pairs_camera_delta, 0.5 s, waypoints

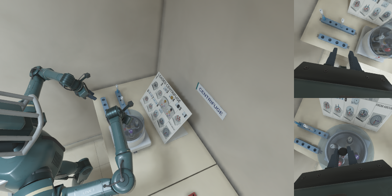R -111 129 998, 22 27 94, 85 42 -32, 25. L -342 -12 1067, 39 40 83, 52 65 -56, 36. Base. Camera 1050, 3 -67 -75

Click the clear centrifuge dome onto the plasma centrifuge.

R: position x=-1 y=+9 z=+9 rotation rx=+0.1 ry=+0.1 rz=-0.1 grip=-24 | L: position x=+0 y=+0 z=+0 | base forward=+0 left=+0 turn_left=+0.0
